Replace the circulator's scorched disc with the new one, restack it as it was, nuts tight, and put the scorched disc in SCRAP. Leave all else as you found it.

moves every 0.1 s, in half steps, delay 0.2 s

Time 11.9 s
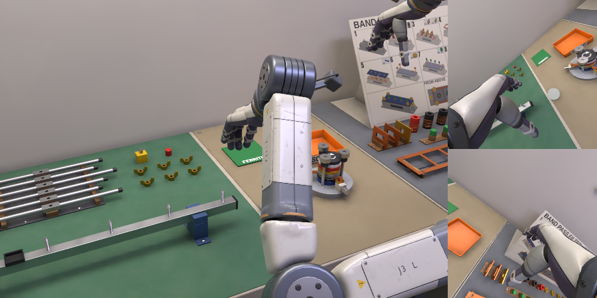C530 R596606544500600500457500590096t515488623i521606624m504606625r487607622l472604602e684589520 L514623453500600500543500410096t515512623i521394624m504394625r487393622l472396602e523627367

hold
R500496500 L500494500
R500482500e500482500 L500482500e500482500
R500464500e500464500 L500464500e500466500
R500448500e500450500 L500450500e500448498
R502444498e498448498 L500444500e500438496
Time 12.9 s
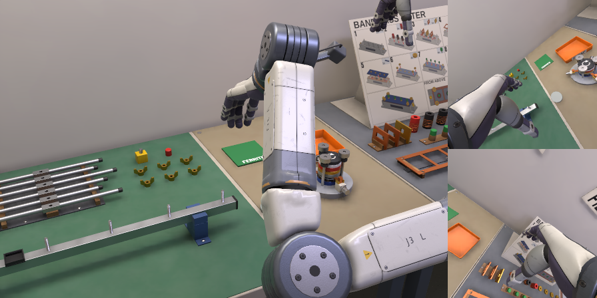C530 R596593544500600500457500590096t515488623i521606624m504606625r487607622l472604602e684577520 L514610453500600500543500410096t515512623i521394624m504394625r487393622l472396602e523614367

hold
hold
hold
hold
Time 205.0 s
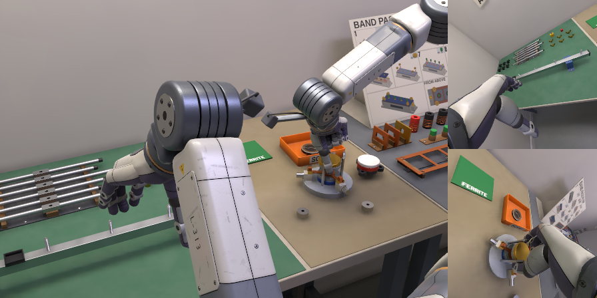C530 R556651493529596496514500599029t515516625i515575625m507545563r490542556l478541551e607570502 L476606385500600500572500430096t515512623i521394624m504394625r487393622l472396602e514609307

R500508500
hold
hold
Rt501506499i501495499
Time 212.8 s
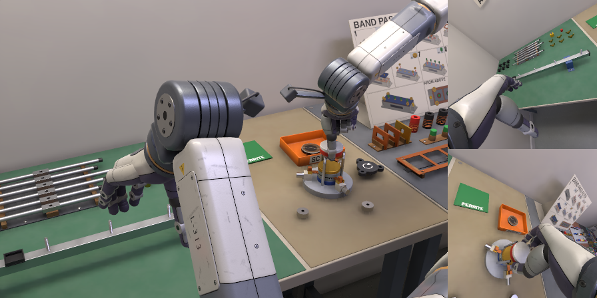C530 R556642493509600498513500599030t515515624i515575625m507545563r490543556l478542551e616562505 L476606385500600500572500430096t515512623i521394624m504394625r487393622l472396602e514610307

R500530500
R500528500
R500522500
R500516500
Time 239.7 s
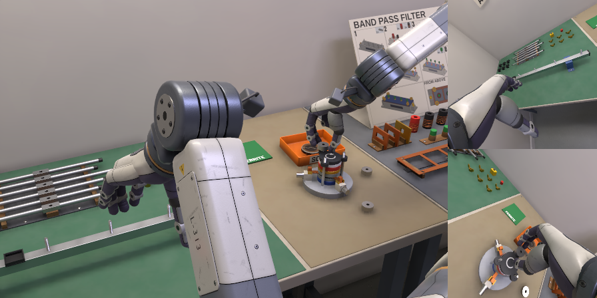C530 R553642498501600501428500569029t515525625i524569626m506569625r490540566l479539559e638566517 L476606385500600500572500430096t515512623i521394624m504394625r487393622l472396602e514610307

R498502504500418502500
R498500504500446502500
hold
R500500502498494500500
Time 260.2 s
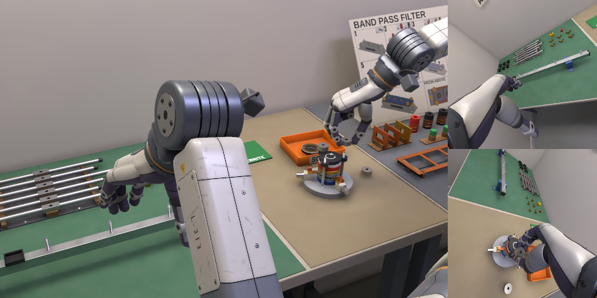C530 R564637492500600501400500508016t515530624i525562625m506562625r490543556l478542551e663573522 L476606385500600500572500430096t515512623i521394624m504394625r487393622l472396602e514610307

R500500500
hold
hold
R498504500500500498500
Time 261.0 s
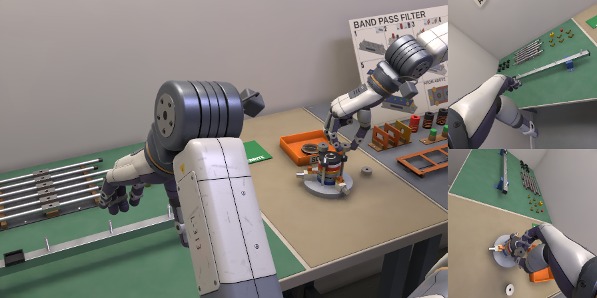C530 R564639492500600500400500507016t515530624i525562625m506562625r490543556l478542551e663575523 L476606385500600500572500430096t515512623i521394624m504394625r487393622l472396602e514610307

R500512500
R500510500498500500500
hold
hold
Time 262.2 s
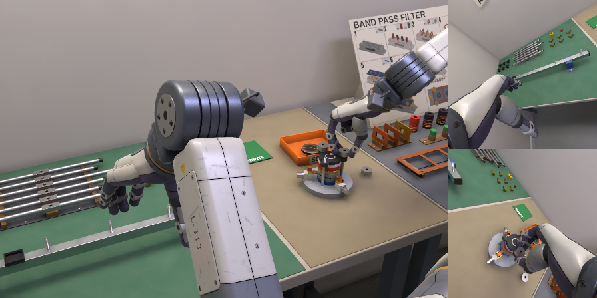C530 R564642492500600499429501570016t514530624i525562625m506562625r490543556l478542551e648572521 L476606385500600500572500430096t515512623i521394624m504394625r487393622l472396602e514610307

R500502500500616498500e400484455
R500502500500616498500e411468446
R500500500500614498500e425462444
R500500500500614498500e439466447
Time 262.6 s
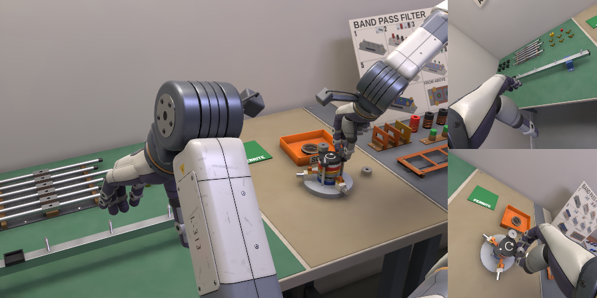C530 R563642492499600499500501600016t514530624i524562625m506561625r490543556l478542551e627569514 L476606385500600500572500430096t515512623i521394624m504394625r487393622l472396602e514610307

R500502500500614500500
R500500500500614500500t503513496i498495498m500493497e467512482
R500500500498614500500
R500500500500612500500
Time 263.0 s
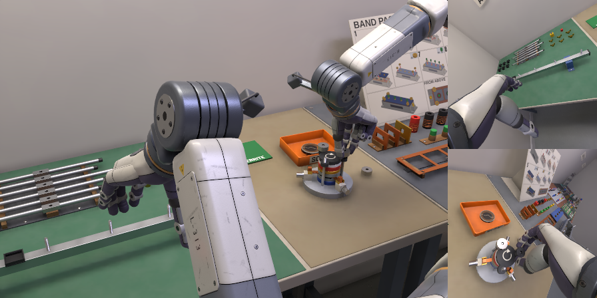C530 R563642492500600500571500570016t514530624i525562625m506562625r490543556l478542551e614564505 L476606384500600500572500430096t515512623i521394624m504394625r487393622l472396602e514610307

R500502502500612500500
R500500502500614500500e517516519
R500500502500614500500
R500500502500614502500
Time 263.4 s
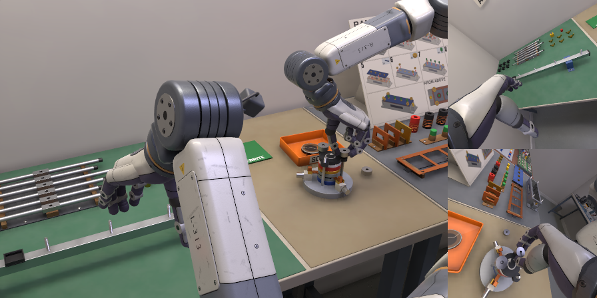C530 R564642492500600500600500498017t515530624i524562625m507561625r490543556l478542551e612569506 L476606385500600500572500430096t515512623i521394624m504394625r487393622l472396602e514610307

R500502502500614502500
R502500502500614502500
R502500502500612500500
R502500500500612500500
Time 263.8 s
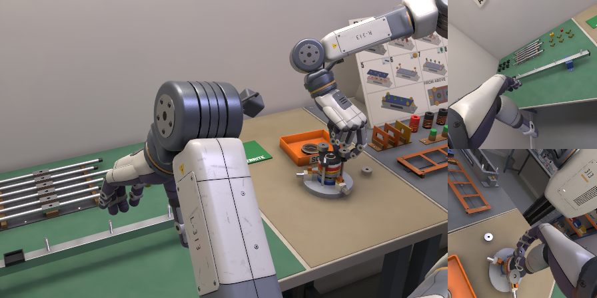C530 R563643492500600500569500428017t515530624i524563625m507562625r490543556l478542551e619571512 L476606385500600500572500430096t515512623i521394624m504394625r487393622l472396602e514610307

R502500500500612502500
R502502500500614502500
R502502500500614502500e601484515
R502500500502612502500e594490511
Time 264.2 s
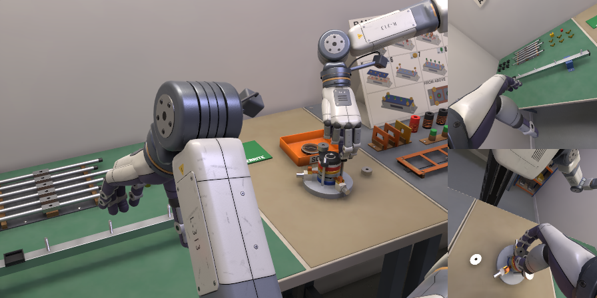C530 R564643492501600500498500400017t515530624i524563625m507562625r490543556l478542551e636569518 L476606385500600500572500430096t515512623i521394624m504394625r487393622l472396602e514610307

R502500500502598502500e576488504
R502500500500580502500e550476494
R502500498500548502500
R502500498502520502500
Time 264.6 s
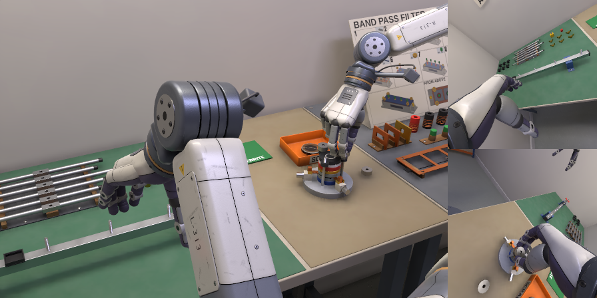C530 R564643492501600500429501429017t515530624i524563625m507562625r490543556l478542551e654566520 L476606385500600500572500430096t515512623i521394624m504394625r487393622l472396602e514610307

hold
hold
R500498500500488500500t501510498i499494499m499494498
R500498500500474500500t500504499i500498499m500497499
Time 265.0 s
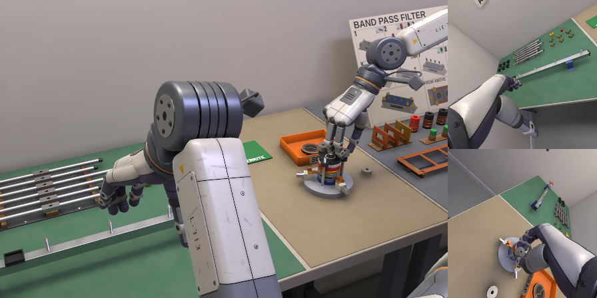C530 R564643492500600500416500446017t515530624i524563625m507562625r490543556l478542551e657562518 L476606385500600500572500430096t515512623i521394624m504394625r487393622l472396602e514610307

R500498500500450500500t500499500i500501500m500501500
R500496500500426500500t500497500i500503500m501503500
R500498500500404500500t500497500i500503500m500504500
R500498498500388500500
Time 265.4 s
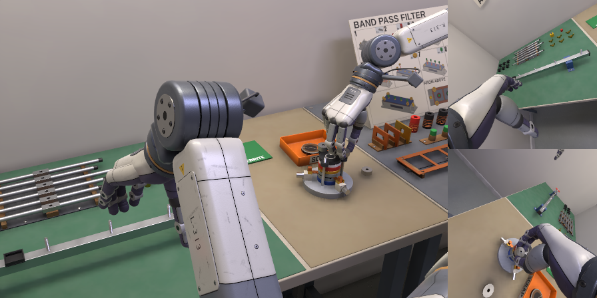C530 R564642492501600500426500432018t515530624i524564625m506562625r490543556l478542551e655567520 L476606385500600500572500430096t515512623i521394624m504394625r487393622l472396602e514610307

R500500498500382500500
R500500498500380500500t500499500i500501500m500502500r500498504l500499503
R500500500500380500500t500499500i500501500m500502500
R500500500500378498500i500501500r500498507l501498506e402502463
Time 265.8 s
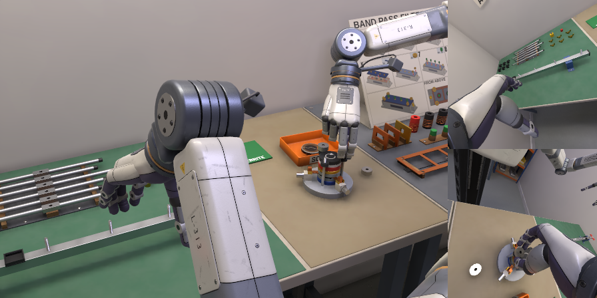C530 R564642492500600500490500400024t515527624i524567625m506566625r490543556l478542551e641577521 L476606385500600500572500430096t515512623i521394624m504394625r487393622l472396602e514610307

R500500500502380498500t500499500i500501500m500501500r500500504l500499503
R500502500502380498500r500500503e426486458
R500500500502380500500r500500502l500500502e440464455
R500500500502380500500r500500502e450446452
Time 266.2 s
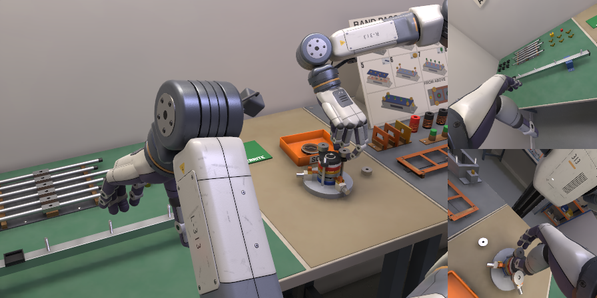C530 R564642492499600499567500426027t515526624i524568625m506568625r490541562l478540556e622579515 L476606385500600500572500430096t515512623i521394624m504394625r487393622l472396602e514610307

R500498500504382500500r500500502
R500500500502382500500r500500502l500500502e485464475
R502500502502380500500
R502500502500382500500r500499501l501500501e516482503
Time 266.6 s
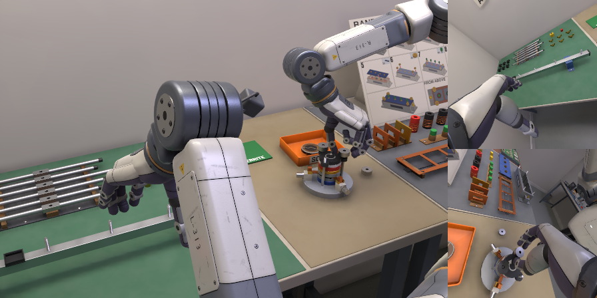C530 R564642492499600499599500489027t515526624i524568625m506568625r490541564l478540557e612571507 L476606385500600500572500430096t515512623i521394624m504394625r487393622l472396602e514610307

R500500500500380500500r500499501
R500500500500382500500l501499501
R500498500500382500500
R500500500500382500500
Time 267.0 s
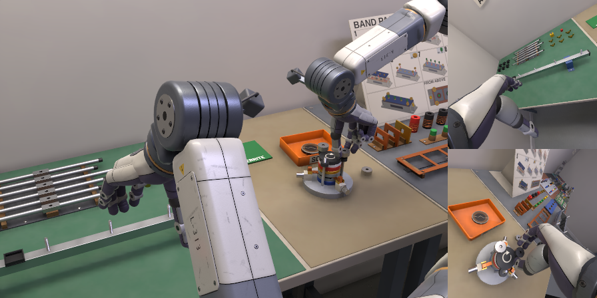C530 R564642492500600499567501574027t515526624i524568625m506568625r490540566l479540559e615567507 L476606385500600500572500430096t515512623i521394624m504394625r487393622l472396602e514610307

R500500500502382500500e581486532
R500500500500380500500
R500498500500382500500
R502500500500384500500e616520540
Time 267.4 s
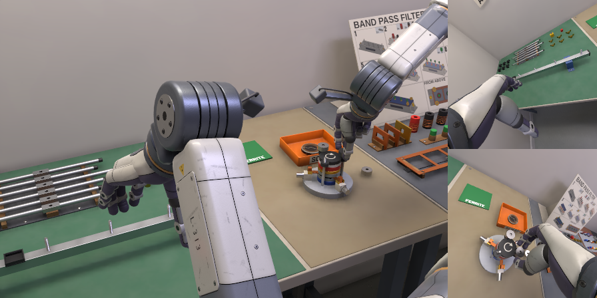C530 R564642492500600499491501600027t515526624i524568625m506568625r490540566l479539560e628564513 L476606385500600500572500430096t515512623i521394624m504394625r487393622l472396602e514610307

R502502502500386502500
R500502502498390502500
R500502502498404502500e578520512
R498502502500420502500
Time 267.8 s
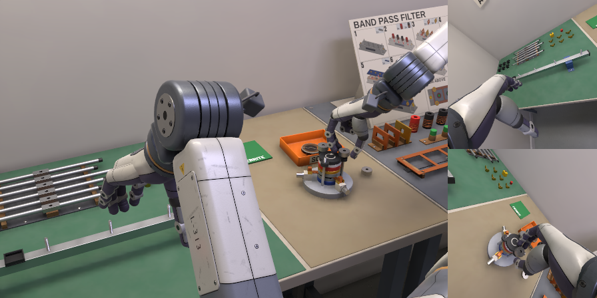C530 R564642491501600500421501561027t515526624i524568625m506568625r490540566l479539560e650567520 L476606385500600500572500430096t515512623i521394624m504394625r487393622l472396602e514610307

R498502502500448502500
hold
R500500502
R500500502
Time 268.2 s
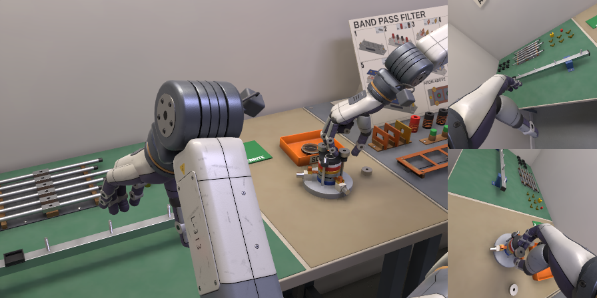C530 R564642491500600500400500509027t515526624i524568625m506568625r490540566l479539560e661570521 L476606385500600500572500430096t515512623i521394624m504394625r487393622l472396602e514610307

hold
Rt500503500i500496500m500496500
hold
R498500502500502500500t500503500m500496500
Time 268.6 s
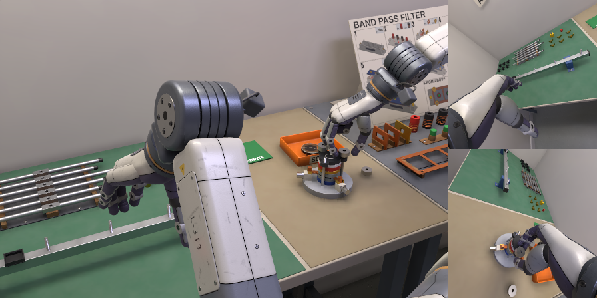C530 R564642492500600500400500507027t515526624i524568625m506568625r490540566l479539560e661570521 L476606385500600500572500430096t515512623i521394624m504394625r487393622l472396602e514610307

Rt500503500i500496500m500496500
R500500502500504500500m500496500
Rt500498500i500496500m500496500
R500500500500506500500t499500500i499500500m500499500
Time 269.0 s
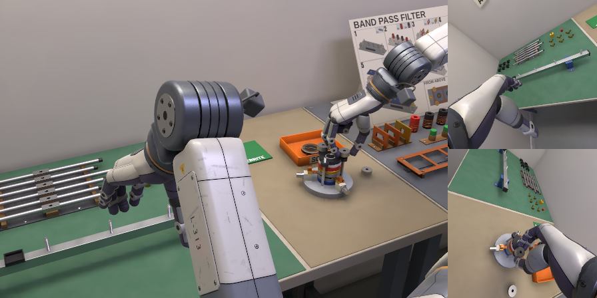C530 R564642492500600500400500508021t515528624i524564625m506564625r490540566l479539560e661570521 L476606385500600500572500430096t515512623i521394624m504394625r487393622l472396602e514610307

R500500500500516500500t500506499i499498499m500498499r500500499l500501499
R500500500500532498500t501512497i499495498m500496497r500500497l500500497
R500500500500556498500t501515496i499493498m499494497l501500497
R500500500500580500500t502513496r500500497l501500497e442480489
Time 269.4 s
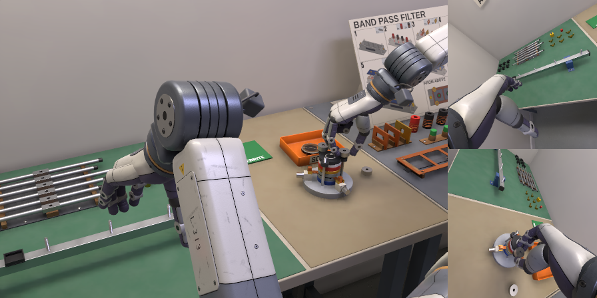C530 R564642492500600500401500517019t515529624i524563625m506562625r490540566l479539559e661570521 L476606385500600500572500430096t515512623i521394624m504394625r487393622l472396602e514610307

R500500500500602500500i499493498m499493498r500500497l501501497
R498500500500614500500t502512497m500494498r500500497
R498500500500618500500r500500497l500500498e384476466
R498500500502618500500r500500497l500500498
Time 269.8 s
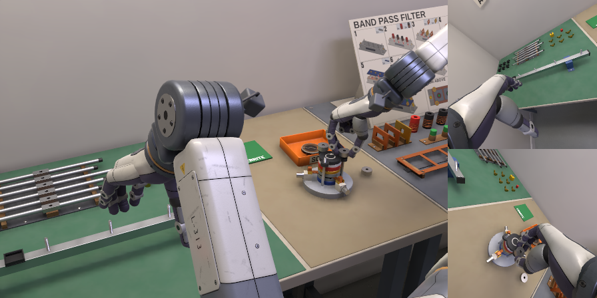C530 R564643492500600499427501568016t515530624i524562625m506561625r490540562l479540555e650567520 L476606385500600500572500430096t515512623i521394624m504394625r487393622l472396602e514610307

R498500500502618498500
R498500500500620498500t503514496r500501497l500501498e406504461
R498500500498618500500e422496458
R498500500500618500500e432492457
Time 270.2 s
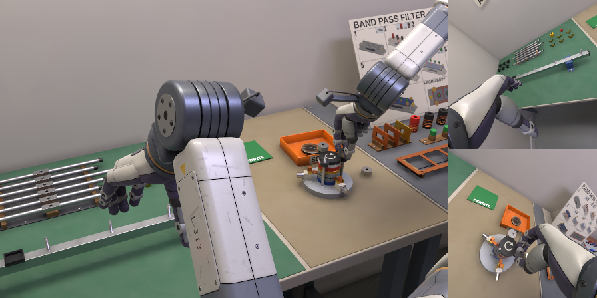C530 R564643492500600500500500600016t514529624i524561625m506560625r490540559l479540553e628564513 L476606384500600500572500430096t515512623i521394624m504394625r487393622l472396602e514610307

R498500500500618500500
R498500502498620500500r499501499l500501499
R498500502498620500500e476524495
R498500502498620500500
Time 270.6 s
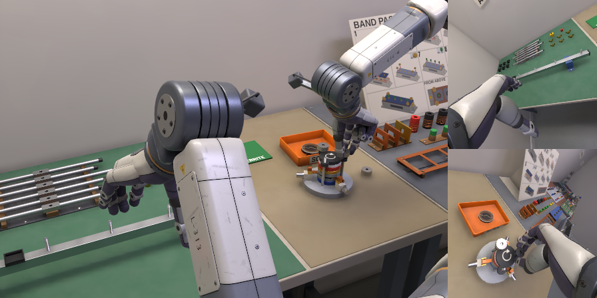C530 R564643492499600501573500569016t514530624i524561625m506561625r491541557l479541552e615564506 L476606384500600500572500430096t515512623i521394624m504394625r487393622l472396602e514610307

R498500502498620500500r500502499
R500500502498618500500
R500500504498620502500e531512526
R500500504498620502500
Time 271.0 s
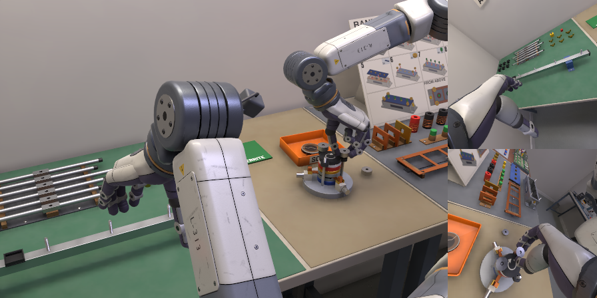C530 R564643492500600501600500494016t514530624i524562625m506561625r490542556l478542551e612570506 L476606384500600500572500430096t515512623i521394624m504394625r487393622l472396602e514610307

R500500502500620502500e562514541
R500500504500620502500
R500500504498622502500t505513496
R500500504498622502500e597484533
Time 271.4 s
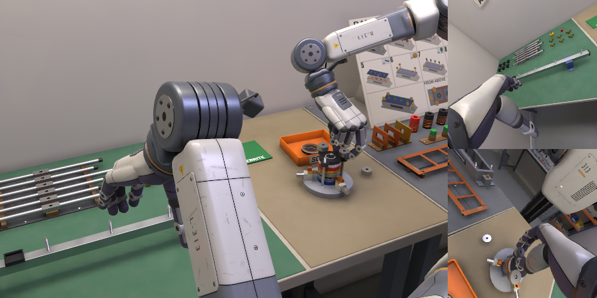C530 R563643492501600502564501423016t514530624i524562625m506561625r490543556l478542551e619572512 L475606384500600500572500430096t515512623i521394624m504394625r487393622l472396602e514610307

R502500502498622502500
R502498502500620502500
R502500502500618504500e602474511
R502500502500610504500e592484509
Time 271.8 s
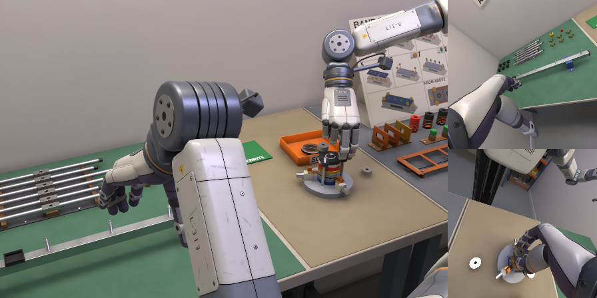C530 R563643492501600501487501401016t514530624i524562625m506561625r490543556l478542551e636570518 L475606385500600500572500430096t515512623i521394624m504394625r487393622l472396602e514610307

R502498502498596504500e576488504
R502498500498574504500
R502498500498542502500
R500498500500516502500
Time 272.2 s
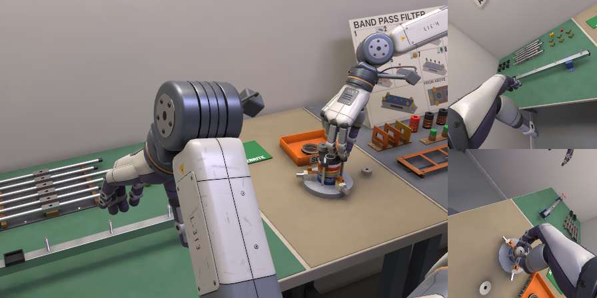C530 R563643492501600500425501433016t515530624i524562625m506561625r490543556l478542551e653566520 L476606385500600500572500430096t515512623i521394624m504394625r487393622l472396602e514610307

hold
hold
R502498500500490502500t502508498i499495499m500496499
R500498498500474500500t500502500i500499500m500499500
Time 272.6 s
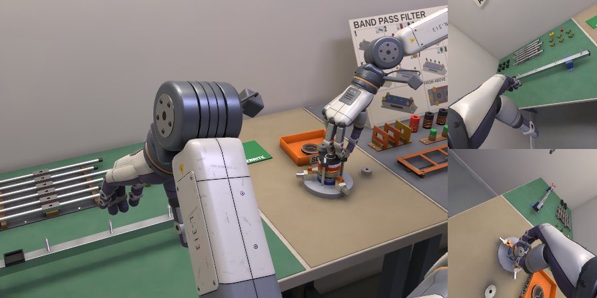C530 R563643492501600500418501443016t515530624i524562625m506561625r490543556l478542551e656563518 L476606385500600500572500430096t515512623i521394624m504394625r487393622l472396602e514610307

R500496500500450500500t500498500i500501500m500501500
R500496500500426500500t500496500i500503500m500504500
R502498500500404502500i500504500
R500500500498390500500
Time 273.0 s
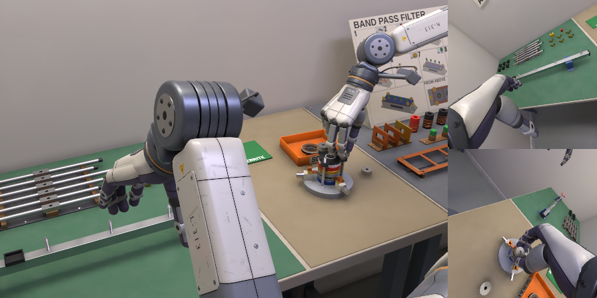C530 R564642492501600501434501425019t515529624i524564626m506562625r490543556l478542551e654567520 L476606385500600500572500430096t515512623i521394624m504394625r487393622l472396602e514610307

R500500500498384500500m500501500
R498500500500382500500m500502500
R500500500500380500500i500501500m500503500r500499502l501498503
R500500500502380498500r500498506l501498506e404502463
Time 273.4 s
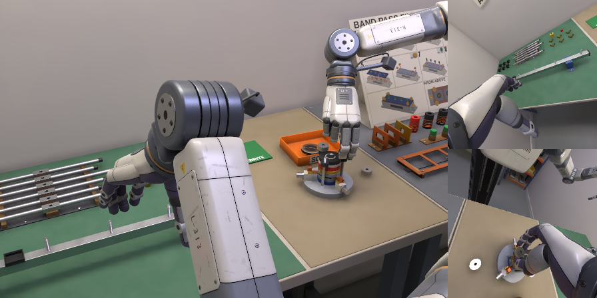C530 R564642492499600500504500400025t515526624i524567626m506565625r490543556l478542551e640576521 L476606385500600500572500430096t515512623i521394624m504394625r487393622l472396602e514610307

R500500500502382498500r500498505l500499504
R498500500502382498500t500499501r500497504l500499502e428486458
R500500500502380500500r500498503l500500502e440470457
R500498500502382500500r500499503e452444452
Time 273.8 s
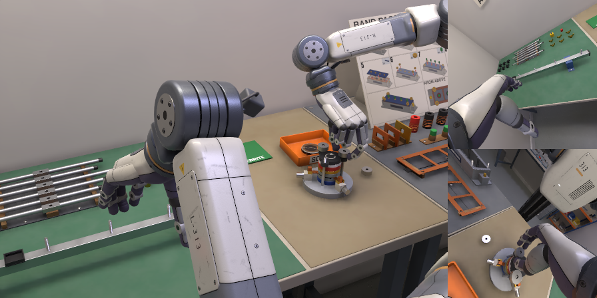C530 R564642492499600500576500435027t515526624i524568626m506568625r490541561l479540556e622578515 L476606385500600500572500430096t515512623i521394624m504394625r487393622l472396602e514610307

R502498500502382500500
R500500500502382498500r500500502l500500502e487462475
R500500502500384498500r500500502
R500500502500382500500r500501501
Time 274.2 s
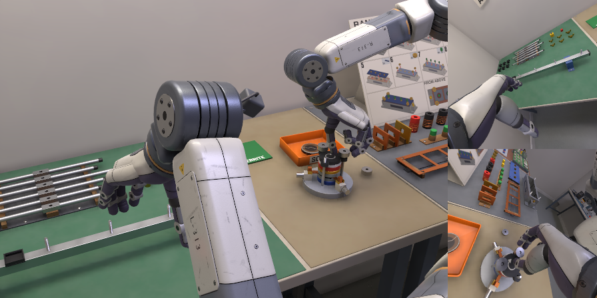C530 R564642492499600500600501502028t515525625i524568626m506568625r490539564l478539557e612570507 L476606384500600500572500430096t515512623i521394624m504394625r487393622l472396602e514610307

R500500500500382500500r500501501l501500501
R500500500500382500500
R500500500500384500500
R500500500500382500500
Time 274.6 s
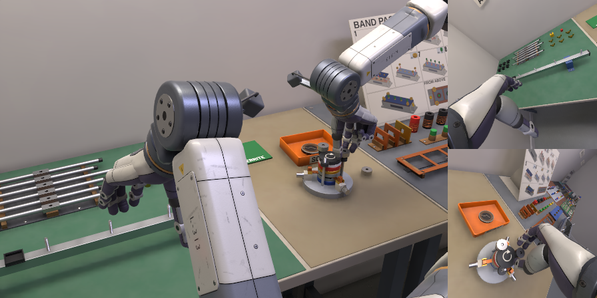C530 R563642492500600500558500581028t515525625i524568626m506568625r490540566l479539559e615565507 L476606385500600500572500430096t515512623i521394624m504394625r487393622l472396602e514610307

R502500500500382500500
R502500500500382500500
R500498500500382500500e608508539
R500500500500384502500
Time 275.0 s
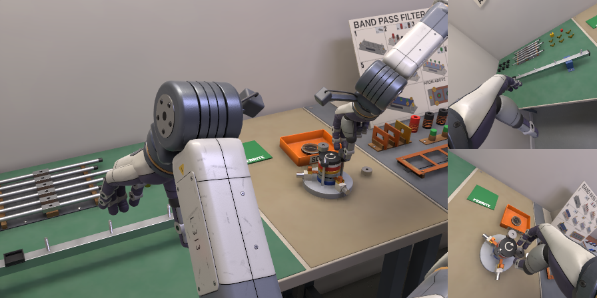C530 R564642492500600499480501598028t515525625i524568626m506568625r490540566l479539559e628563512 L476606385500600500572500430096t515512623i521394624m504394625r487393622l472396602e514610307

R500500502500386502500
R502502502500392500500e599526521
R500502502500404500500
R498502502498420502500
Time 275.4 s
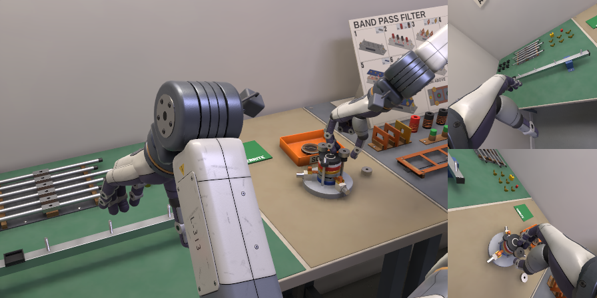C530 R564642492501600500415501553028t515525625i524568626m506568625r490540566l479539559e650567520 L476606385500600500572500430096t515512623i521394624m504394625r487393622l472396602e514610307

R498502502498448502500
hold
R500500502
R500500502500500500500
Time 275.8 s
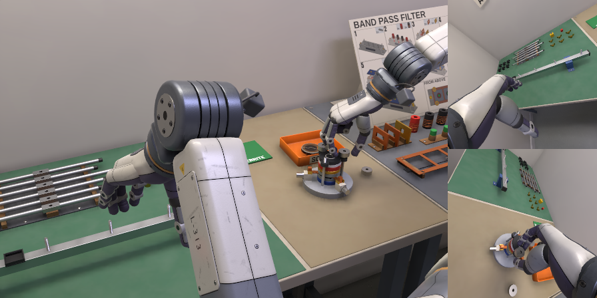C530 R564643492500600500400500508028t515525625i524568626m506568625r490540566l479539559e661570521 L476606385500600500572500430096t515512623i521394624m504394625r487393622l472396602e514610307

hold
R500500500
Rt500506500i499494500m500495500
R500500500500502500500
Rt500506500i500494500
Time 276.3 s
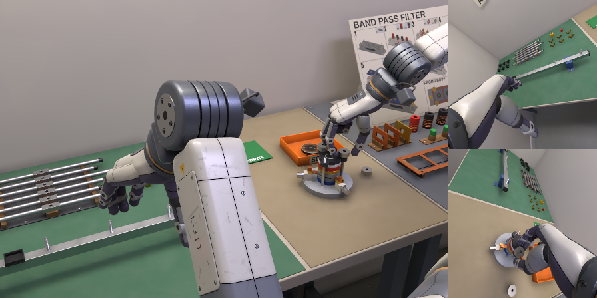C530 R564643492500600500400500508028t515525625i524568626m506568625r490540566l479539559e661570521 L476606385500600500572500430096t515512623i521394624m504394625r487393622l472396602e514610307

R498500498500504500500t500501500i500494500m500495500
Ri500499499m500495500
R500500498500502500500i500500499
R500502498500506500500t501508498i499496499m500500499
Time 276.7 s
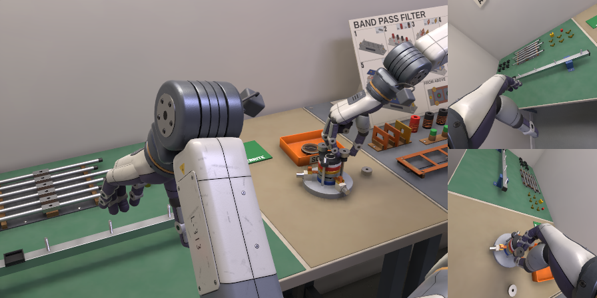C530 R563643492500600500400500510019t515528625i524562626m506562625r490540566l479539559e661570521 L476606385500600500572500430096t515512623i521394624m504394625r487393622l472396602e514610307

R500500500500516500500t501513497i499493499m500498498r500500498l500500498e492492498
R500500500500532500500t502514497i499492499m500497498r500500497
R500500500500556500500t503514496i499493498m500495498l500500497
R500502500500580500500r500500497
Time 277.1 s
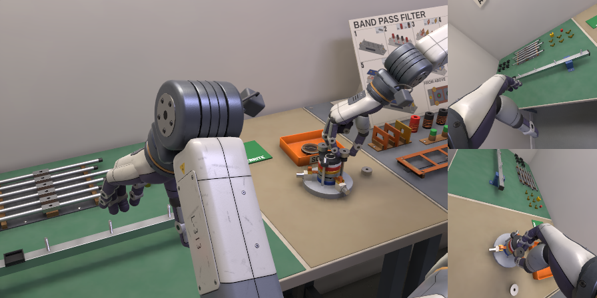C530 R564643492500600500402500517017t514529625i524562626m506562625r490540565l479539559e660570521 L476606385500600500572500430096t515512623i521394624m504394625r487393622l472396602e514610307

R500502498500602500500t503514496i499492497m500494498r500500497l501500498e413474484
R498500500500614500500t503515496i498491497l501501498
R498500500500618498500m500493497r500500497l501501498
R498500500500618498500t504516495i498491497l500500498e384484458
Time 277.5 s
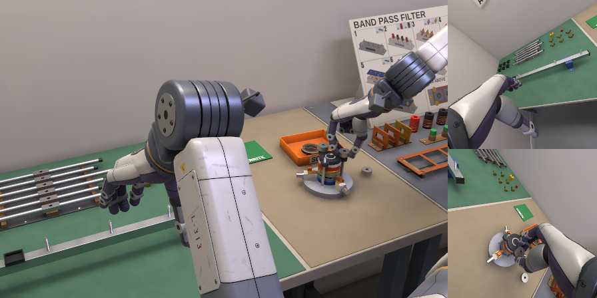C530 R564643492500600499428500569016t514530624i524562626m506562625r490540561l479539556e650567520 L476606385500600500572500430096t515512623i521394624m504394625r487393622l472396602e514610307

R498500500500618498500r500500497l500500498
R498500500500618498500
R498500500500618498500m499494498r500501498l500501498e420508462
R498500500500618498500e432492457
